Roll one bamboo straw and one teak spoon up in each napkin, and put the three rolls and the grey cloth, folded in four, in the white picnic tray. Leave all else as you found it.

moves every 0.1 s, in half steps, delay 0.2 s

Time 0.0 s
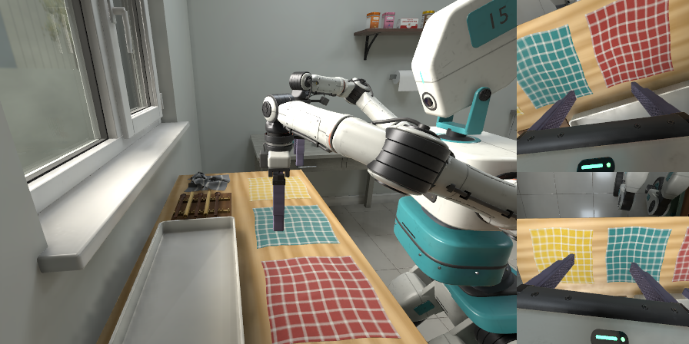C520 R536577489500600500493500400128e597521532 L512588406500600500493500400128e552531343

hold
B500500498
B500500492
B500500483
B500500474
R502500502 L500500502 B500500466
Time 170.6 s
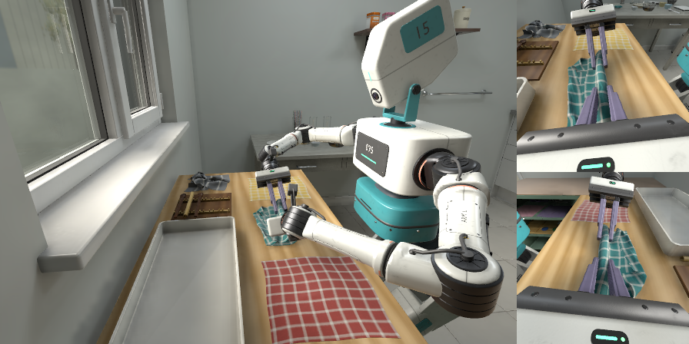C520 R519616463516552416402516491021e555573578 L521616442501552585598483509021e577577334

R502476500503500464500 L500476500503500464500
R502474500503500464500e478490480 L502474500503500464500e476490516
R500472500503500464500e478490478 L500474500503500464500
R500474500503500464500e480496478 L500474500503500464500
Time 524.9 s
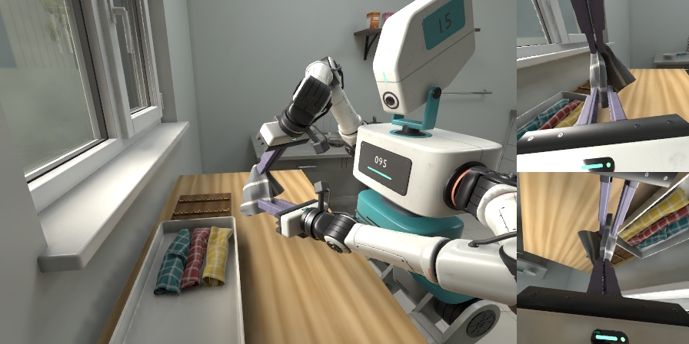C520 R502564427463577552419500442003e548505463 L503587424443512581582500558020e578554308

hold
L500500500500500500495
hold
L500500500500500500495
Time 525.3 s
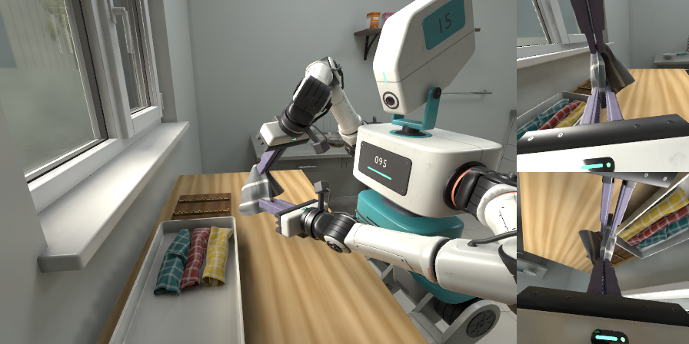C520 R502564427463577552419500442003e548505463 L503587424443512581582500558010e578554308

L500500500500500500495
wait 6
L500500500500500500510
hold
L500500500500500500514
hold
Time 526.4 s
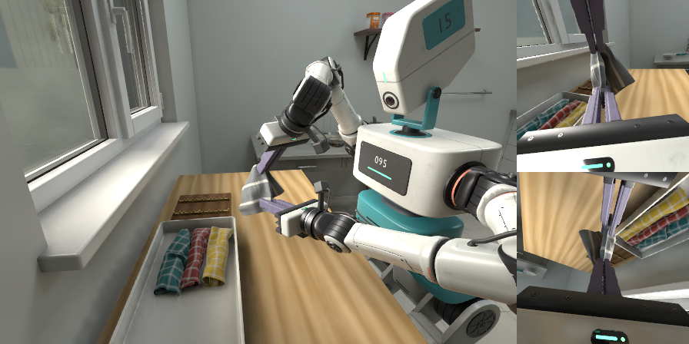C520 R502564427463577552419500442003e548505463 L503587424443512581582500558009e578554308

L500500500500500500507
hold
hold
R500498500 L500500498502500500500
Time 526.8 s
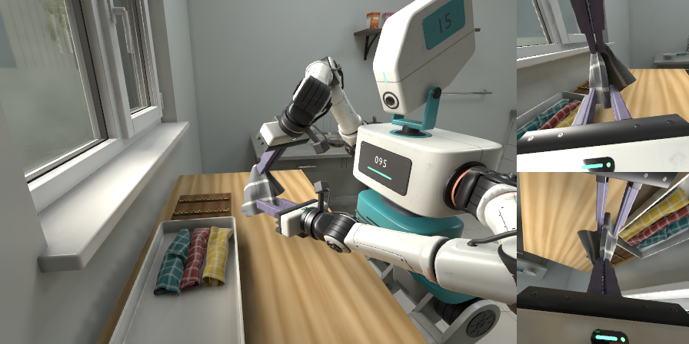C520 R502564427463577552419500442003e548505463 L503587424443512581582500558030e578554308

R500496500 L500498498504500502500
R500494500498500500500 L500496500506500505500
R500492498 L502496500508500505500
R500488498496500498500 L502496498509500507500
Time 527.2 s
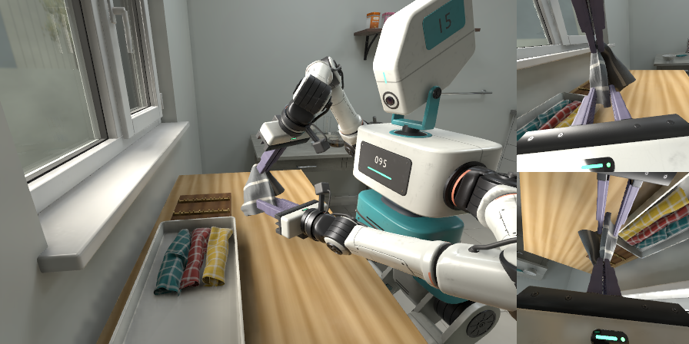C520 R502564427463577552419500442003e548504463 L503586424443510581582500558030e578556308

R500486498496500498500 L500494496509500507500
R500486498496500498500 L498494496511500507500
R500486498496500498500 L500494496511500509500
R500486498496500498500 L500494496511500509500
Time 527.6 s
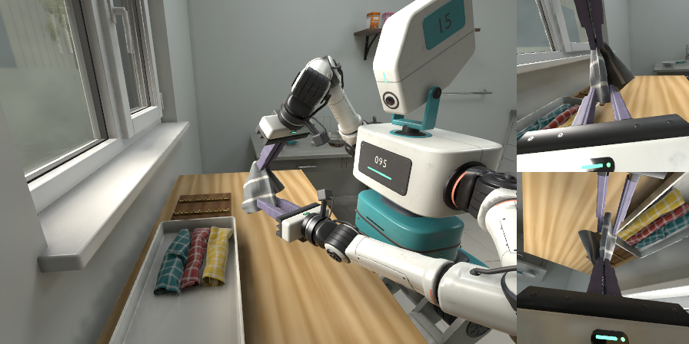C520 R502561426464579550419500442003e548504464 L503585423442502582582500558030e580564306

R500486498498500498500 L500492498511500509500e506536501
R500488498498500498500 L502494498511500507500
R500490498498500498500 L502496496511500507500
R500490500498500498500 L500496496508500505500
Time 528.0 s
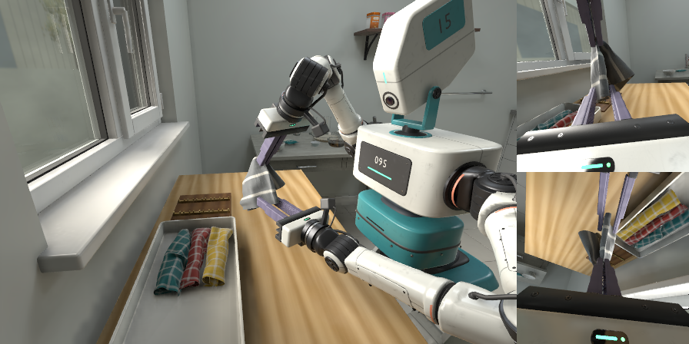C520 R502558426466581548418500442003e548504465 L503584423443491581582500558030e581573306

R500492500 L500498498506500503500
L502498500
hold
hold
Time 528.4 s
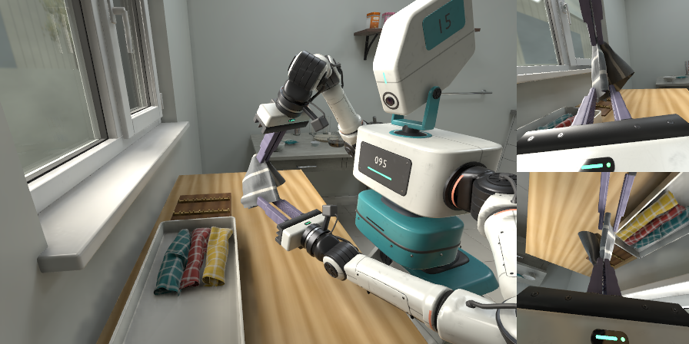C520 R502556426467582547418500442003e548504465 L504583422443485581582500558030e582576306

hold
hold
L500500500500500502492
hold
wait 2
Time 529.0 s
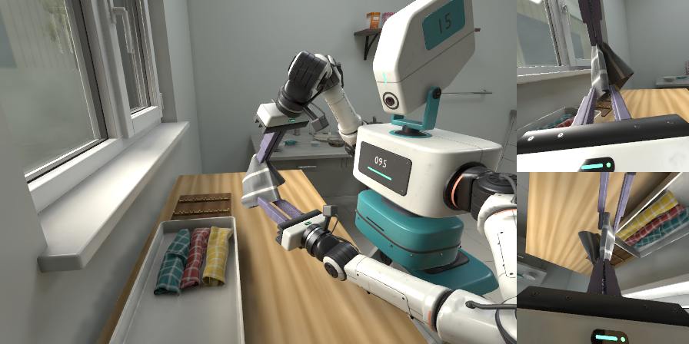C520 R502556426467582547418500442003e548504465 L504583422443484581582500558030e582576306

hold
hold
L500500500500500500492
hold
hold
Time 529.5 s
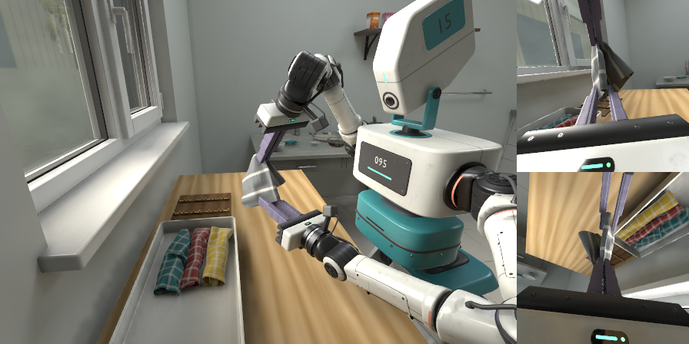C520 R502556426467582547418500442003e548504465 L504583422443484581582500558022e582576306

hold
L500500500500500500494
hold
hold
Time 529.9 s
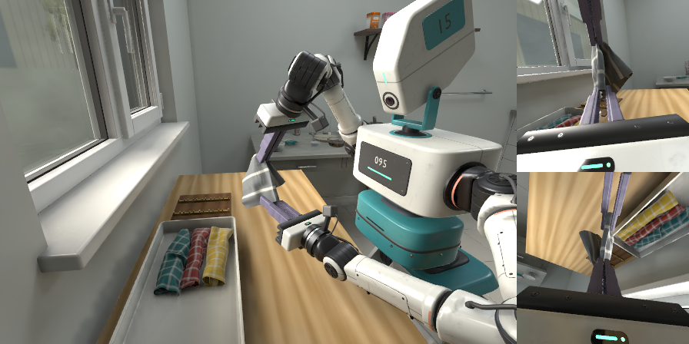C520 R502556426467582547418500442003e548504465 L504583422443484581582500558014e582576306

hold
L500500500500500500497
hold
hold
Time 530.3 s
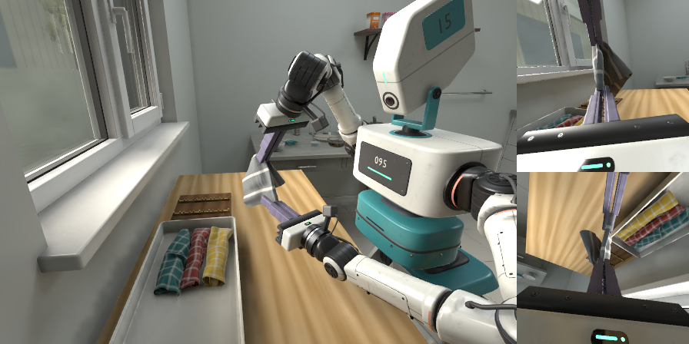C520 R502556426467582547418500442003e548504465 L504583422443484581582500558006e582576306

hold
hold
hold
hold
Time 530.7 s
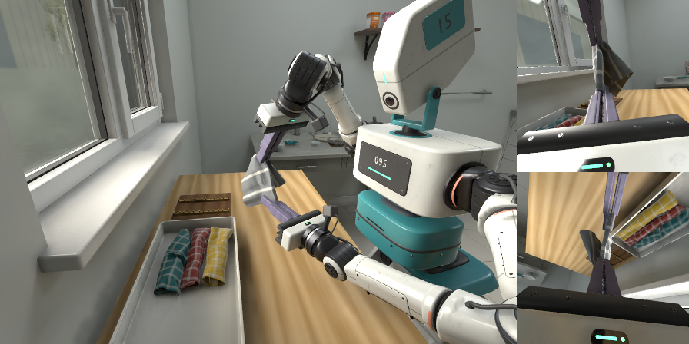C520 R502556426467582547418500442003e548504465 L504583422443484581582500558004e582576306

hold
hold
hold
hold
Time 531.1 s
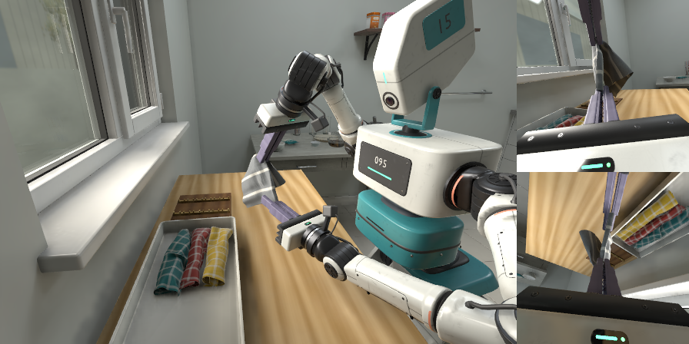C520 R502556426467582547418500442003e548504465 L504583422443484581582500558004e582576306

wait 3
R498498500494500495500 L501498494494500495500
R496498498487500493500 L503496488489500491500
R496496500483500488500 L505492486485500489500
R498496500483502486500 L507490485483502488500
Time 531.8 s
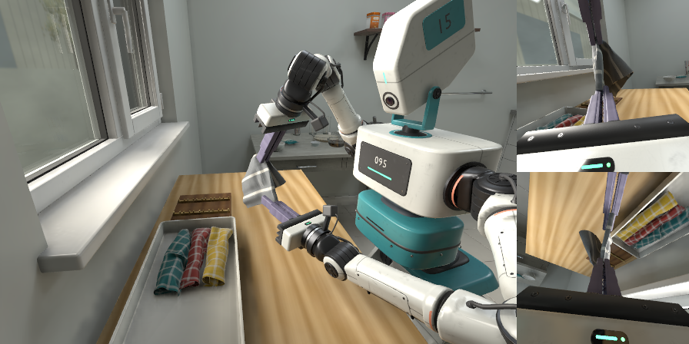C520 R502556426468583546418500442003e548504466 L504583422443486581582500558004e582575306

R496496498481502486500 L508490481481502486500
R496496498481502486500 L508490481479502486500
R494496499479502486500 L508488481477502486500
R494498497477502486500 L508486479477502484500
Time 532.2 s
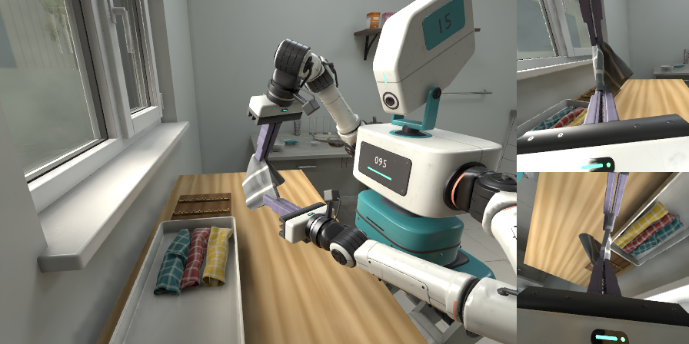C520 R501555425476591535418500443003e545504471 L505581418443502582582500557004e587567303

R496498498477502486500 L508486479477502484500
R498498496477500486500 L508488479477502486500
R496500496479500486500 L506488480479502486500e510458503
R498502498481502486500 L506488480479502486500e506464505
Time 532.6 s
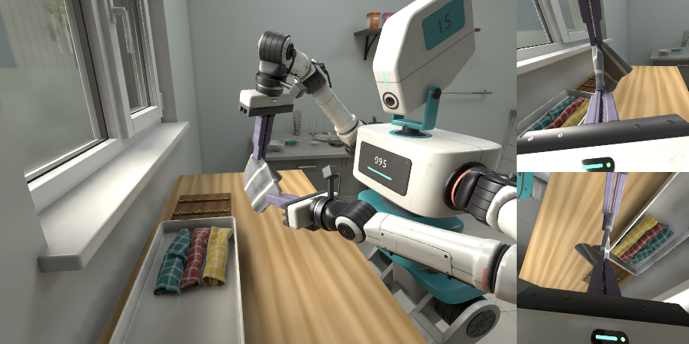C520 R500555425487597519417500444003e540506478 L507578413446522581583500556004e591554301

R498502498481502486500 L508488481479502486500e503466506
R500502496479502486500 L508488483481500486500e501470506
R501504494479502486500 L508488483481500488500e499472508
R503504494479502486500 L508488481479502488500
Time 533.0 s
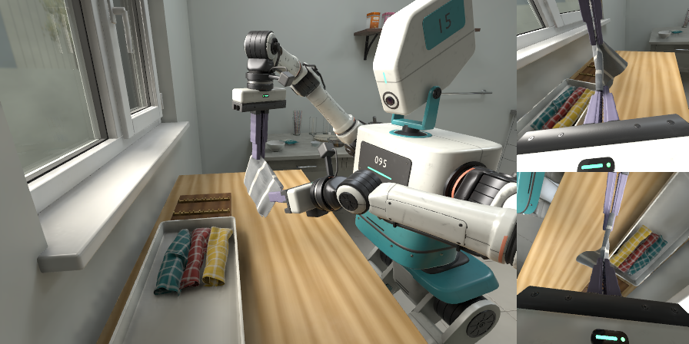C520 R500555424498600503416500445003e537508485 L509575409450541577584500555004e593546302

R503504494479502486500 L508488481477502486500
R503504494479500486500 L510486481479502486500
R505506492479500486500e489516531 L510486481479502486500
R505506492479502488500 L510488483479502488500
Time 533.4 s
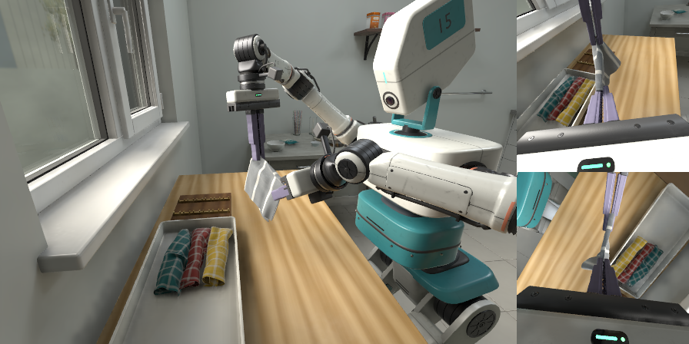C520 R500556423508599487416500447003e533512492 L511573405456557569584500554004e592540304

R503506494481502488500 L509488485481500488500
R505506494483502488500 L507488487483500488500
R505504492485500491500 L507488487483502490500
R505502494485500491500 L507490489485502493500
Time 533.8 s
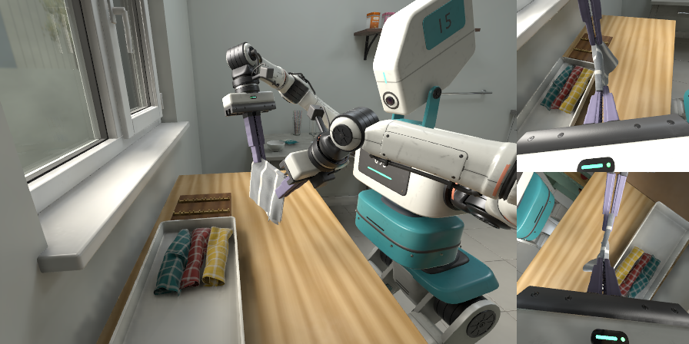C520 R501557421517594472415500447003e530516499 L513570401463571560585500553004e590533307

R502504496489502493500 L505492490489500493500
R502504496492502495500 L503494494493500493500
R502502498494500497500 L502496496
L500498498498500500500
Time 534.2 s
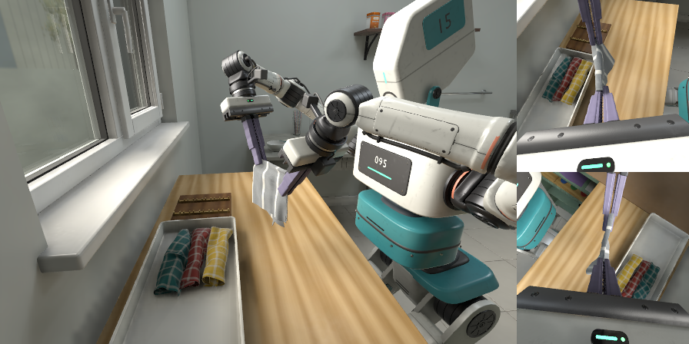C520 R502558420523589462415500448003e529520504 L514568398468579552585500552004e588528311

R500498500 L500500500
hold
hold
hold
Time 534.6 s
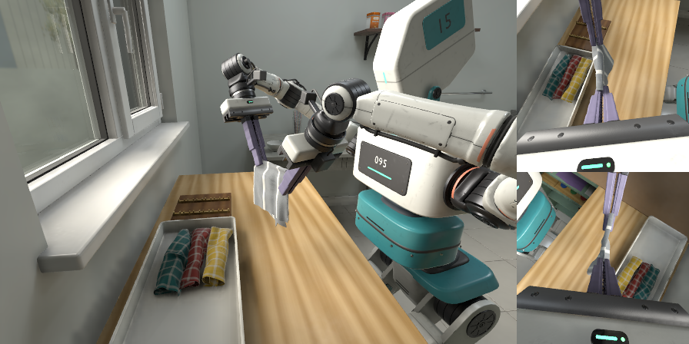C520 R502558420524588459415500448003e528521505 L515567398469581550585500552004e587527312

hold
hold
hold
hold
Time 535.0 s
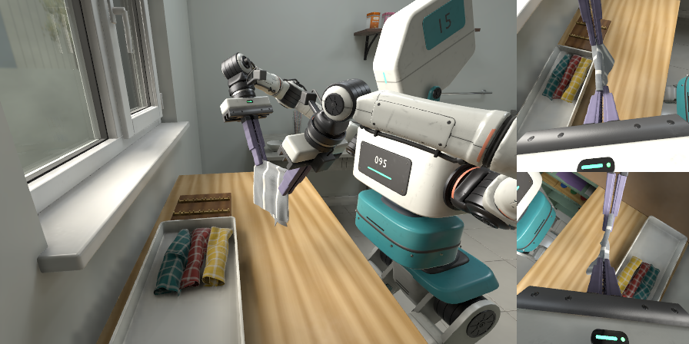C520 R502558420524588459415500448003e528520505 L515567398469581550585500552004e587527312

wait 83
R496502500500494500500 L502502502500494500500
R494504499500488500500 L501502506500488500500
R492504499502484500500 L501502508500484500500
R490504499502480500500 L503504508500482500500
R488504497500478500500 L503504508500478500500e513476509
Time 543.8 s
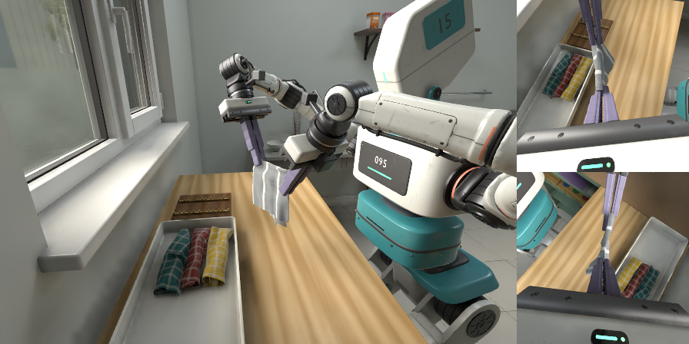C520 R501558420526588461417499444003e527521503 L515567398467581549583500556004e588527312

R488504497500476500500 L505504511500476500500e513470513
R488504499500474500500 L505504513500476500500
R488504497500476500500 L503504512500476500500
R488506497500476500500 L501504512500476500500
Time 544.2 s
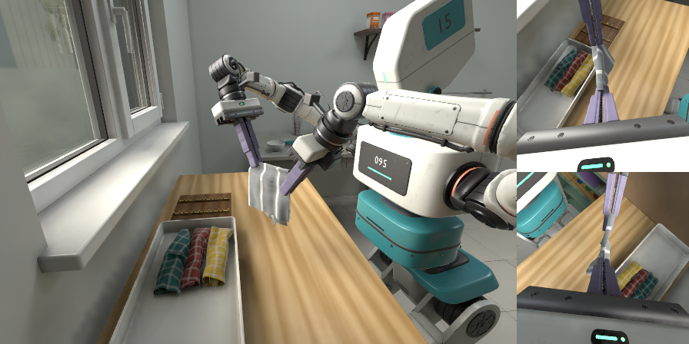C520 R499559419532588466427500431003e525523495 L516568401460581543573500569004e590522314

R488504497500476500500 L503502512500476500500
R490504497500480500500 L503504512500478500500
R494504495502482500500 L501502510500482500500
R498508498502484498500e515490449 L499502508500486500500
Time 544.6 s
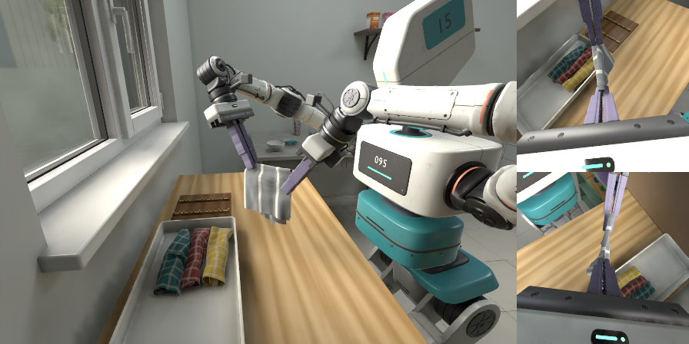C520 R496560419538588471440500420003e523526484 L516569403453581536561500580004e591515318

R496504498502488500500e526478454 L501502506500488500500
R492494499e521482472 L502500504
R496496500498498502500e509490491 L500500502500498500500
R498500500e504496500
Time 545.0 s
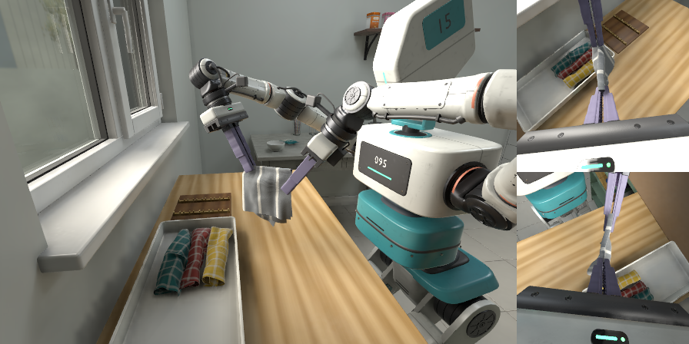C520 R495561418542588478452501413003e526525473 L516570405449581528549500587004e591511323

hold
L500498500
hold
hold
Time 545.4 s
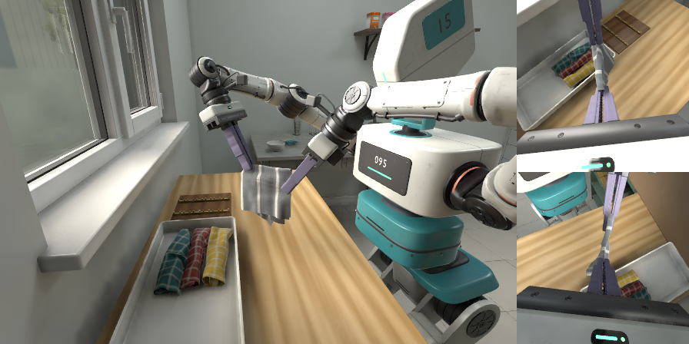C520 R494560418541588477452500412003e527523472 L516570405449581528548500588004e591511323

hold
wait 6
R504498500498504496500 L502494496498504496500
R508494501497508492500 L507486493495508491500
R510492499493512489500 L509482489493510489500
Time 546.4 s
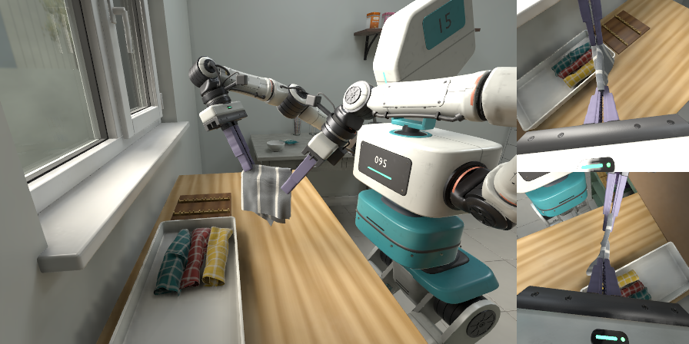C520 R494561418541588477452500412003e527524472 L516570405449581528548500588004e591511323

R512492499491514487500 L509480487491512487500
R514490499489514485500 L509476487489514485500
R514490497487514485500 L509474487490516483500
R516490499487516485500 L507472485488516483500
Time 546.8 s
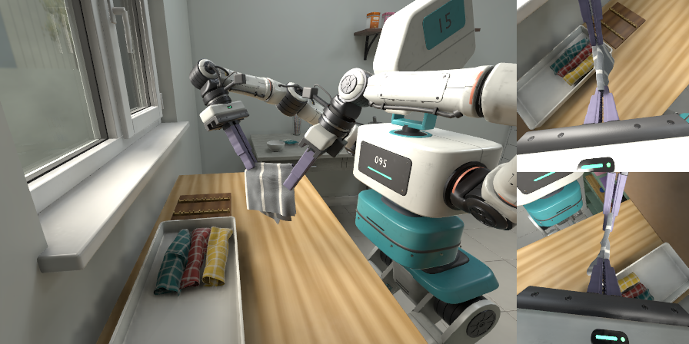C520 R496559418546584470445500417003e526522478 L518566403457586528555500584004e590512323

R518490500488518483500 L508470483487518485500
R518488498486518483500 L507470485485518485500
R518488496485518485500 L507470485485518485500e483484535
R518488498485518485500 L507470487485518485500
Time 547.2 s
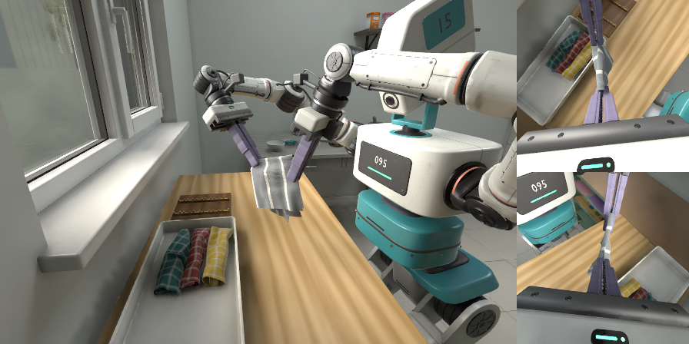C520 R500557418550576458436500423003e526522490 L520560400470592525564500577004e586511326

R518488498485518487500 L507470487485518487500
R516490495485516487500 L505474486485516489500
R516490495485514489500 L503474488485514489500
R514492495487514491500 L503478490487512491500
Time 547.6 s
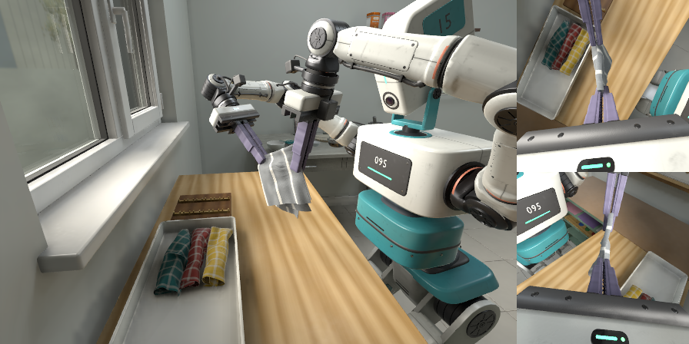C520 R504555417552564443426500433003e527522504 L521554397484597518574499567004e581508334

R512492497489512491500 L503482492489512493500
R510494497491510493500 L503484492491510493500
R508496497492508495500 L501488494492508495500
L500492498496504498500
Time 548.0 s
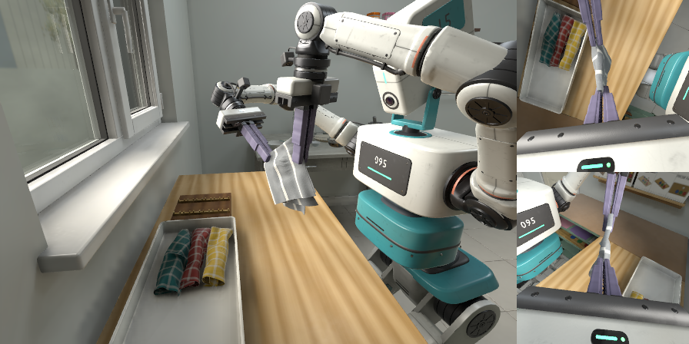C520 R507553416550553431419500441003e529523514 L522548395494599509581500559004e578506341

hold
hold
hold
hold
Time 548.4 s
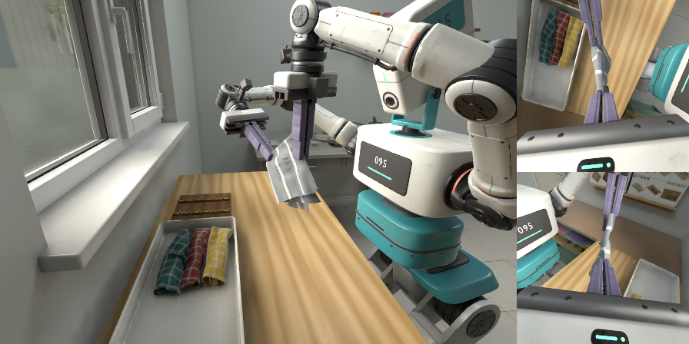C520 R509552416548549427416500445003e530524517 L523546394497600505583500555004e576506344

hold
hold
hold
hold
L500500500500500500510
L500500500500500500505
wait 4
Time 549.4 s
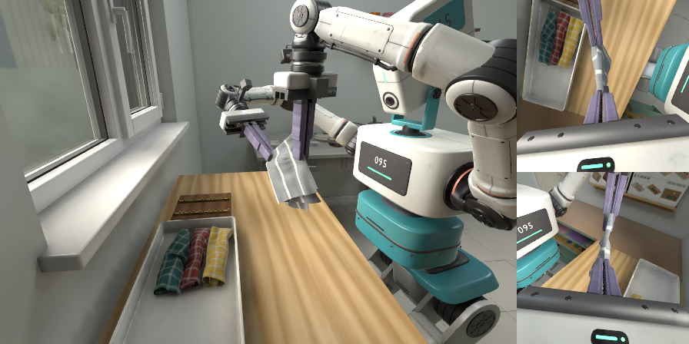C520 R509552416548549427417500445003e530524517 L523546394497600505583500555004e577506343

hold
hold
hold
hold
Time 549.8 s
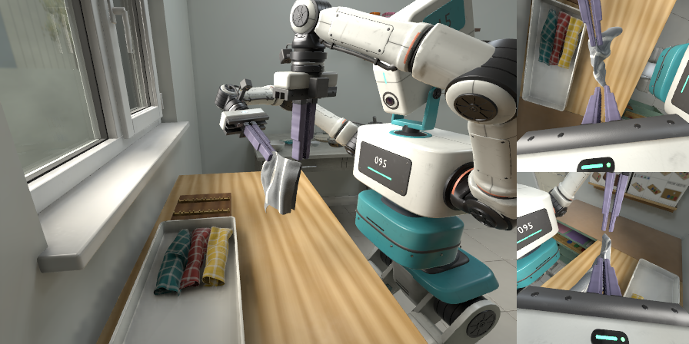C520 R509552416548549427417500445003e530524517 L523546394497600505583500555008e577506343

hold
hold
hold
hold
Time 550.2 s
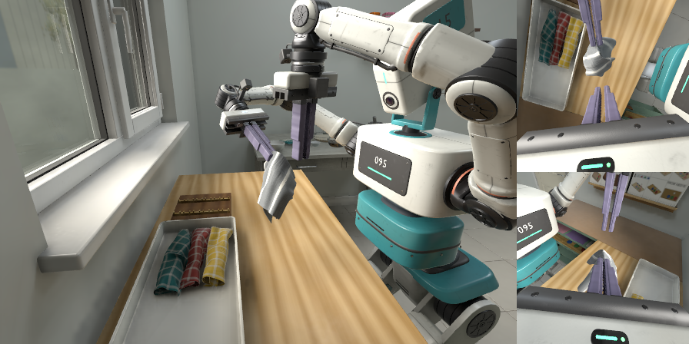C520 R509552416548549427417500445003e530524517 L523546394497600505583500555008e577506343

hold
hold
hold
hold
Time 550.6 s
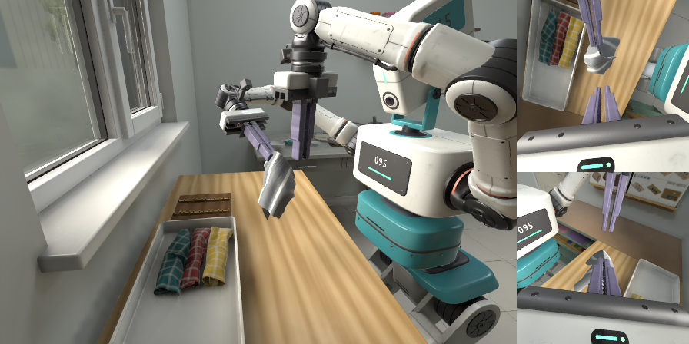C520 R509552416548549427417500445003e530524517 L523546394497600505583500555008e577506344

hold
hold
hold
hold
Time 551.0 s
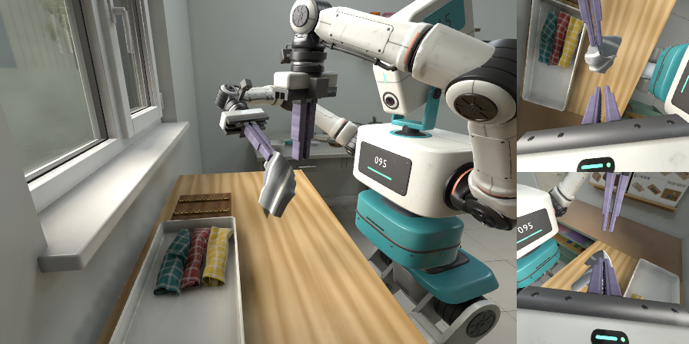C520 R509552416548549427417500445003e530524517 L523546394497600505583500555008e577506344

hold
hold
hold
hold
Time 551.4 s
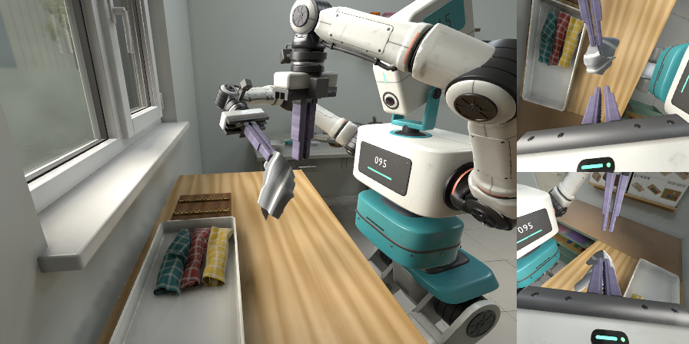C520 R509552416548549427417500445003e530524517 L523546394497600505583500555008e577506344

hold
hold
hold
hold
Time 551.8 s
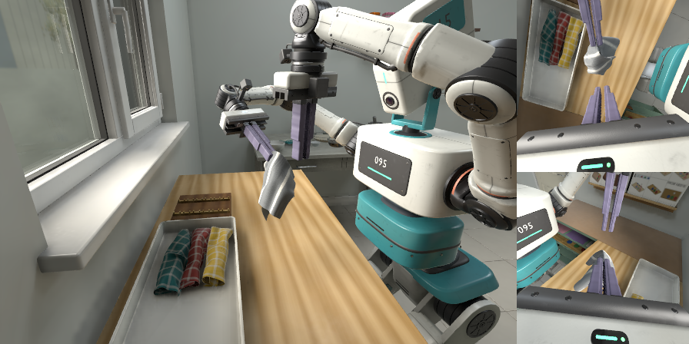C520 R509552416548549427417500445003e530524517 L523546394497600505583500555008e577506344

hold
hold
hold
hold
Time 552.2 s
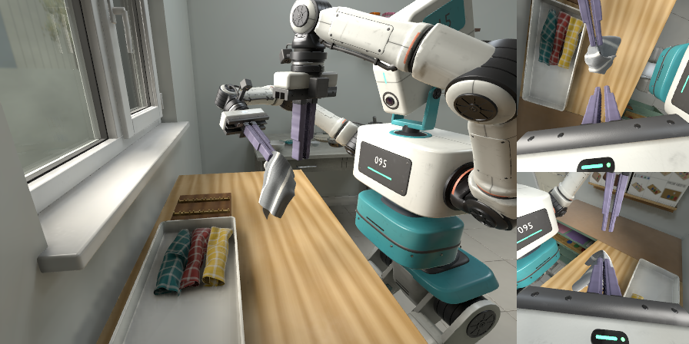C520 R509552416548549427417500445003e530524517 L523546394497600505583500555008e577506344

hold
hold
hold
hold
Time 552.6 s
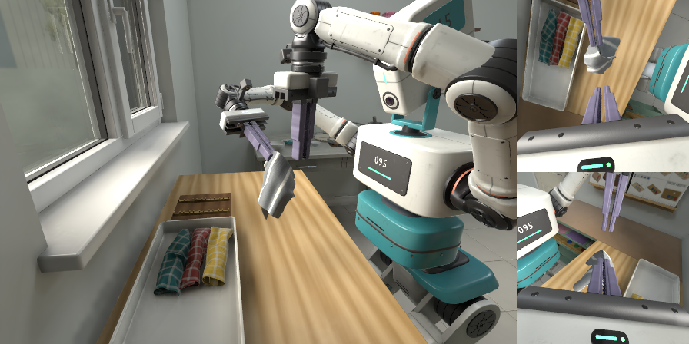C520 R509552416548549427417500445003e530524517 L523546394497600505583500555008e577506344

hold
hold
hold
hold
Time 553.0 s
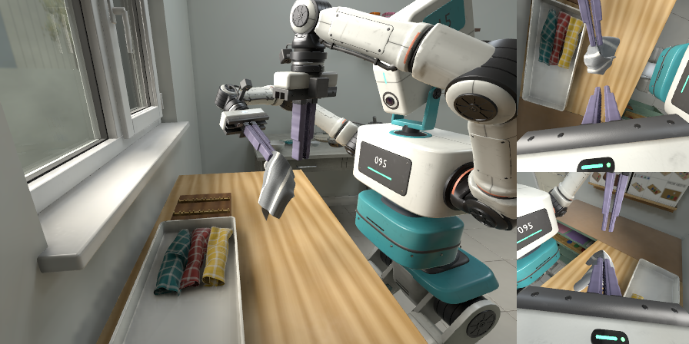C520 R509552416548549427417500445003e530524517 L523546394497600505583500555008e577506344

hold
hold
hold
hold
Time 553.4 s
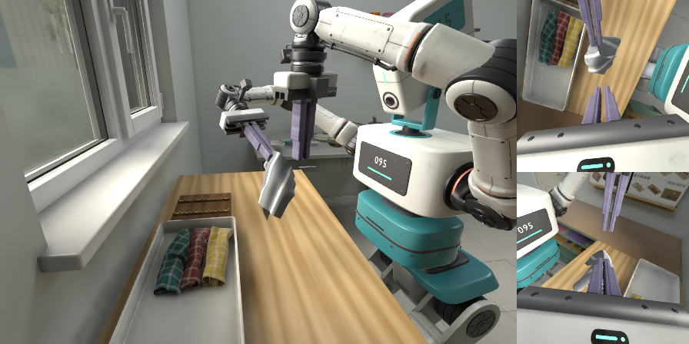C520 R509552416548549427417500445003e530524517 L523546394497600505583500555008e577506344

hold
hold
hold
hold
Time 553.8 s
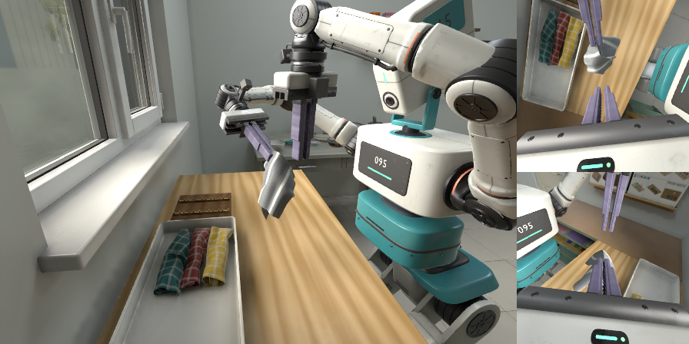C520 R509552416548549427417500445003e530524517 L523546394497600505583500555008e577506344

hold
hold
R504510500502502500500e506492503 L501504490500504500505
R508522501506504501500 L502508480502506500500
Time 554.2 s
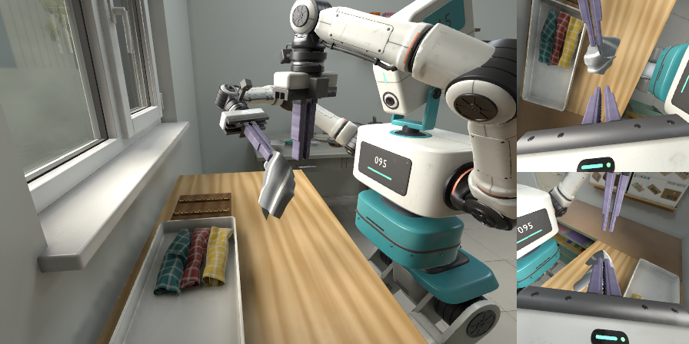C520 R509552416548549427417500445003e530524517 L523546394497600505583500555008e577506344

R512528499508506503500 L504510474504508500500
R516532499508508505500 L505510470504510500503
R518536500510510505500 L505510468504510500500
R516538499510510503500 L505512466504510500504
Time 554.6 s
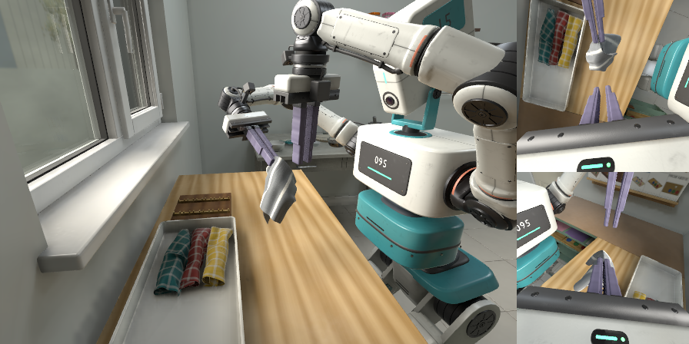C520 R510556416546552428415501447003e531523519 L523547390497600506586499552013e578507339

R516538501510510503500 L505514464504510502500
R516538503510510505500e508504519 L505514466504512502503
R517536508510510505500e508506521 L505514470504512500500
R517536514510510503500e512504523 L504516474504510500500
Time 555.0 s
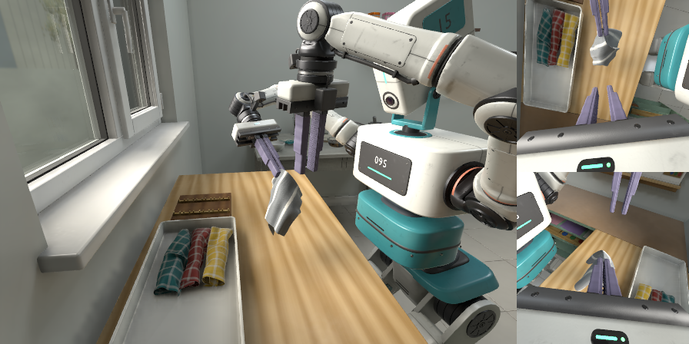C520 R514563415539557428412502453003e535521523 L524550384497600509589498546020e580511331

R514538523512510503500e516502526 L504518480502510500500
R515538532512512503500e519506532 L503516488502510500503
R512538539512512503500e518516540 L502518498502508500500
R512540545512512503500e518526544 L504522504502508502500
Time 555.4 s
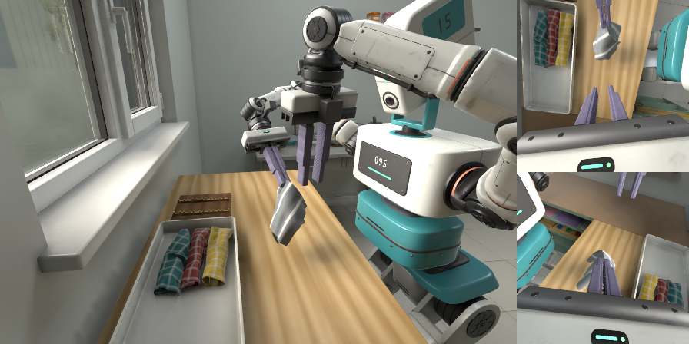C520 R518573419531565430408502461003e537523528 L525554377497599513593498537023e582515325

R510542545512512503500e518526542 L503526508502508502500
R510540545510512503500e518532542 L503528512502508500500
R508540545510510503500e516540542 L503532514500508500500
R506542547508510503500e520540540 L500536518500508500503
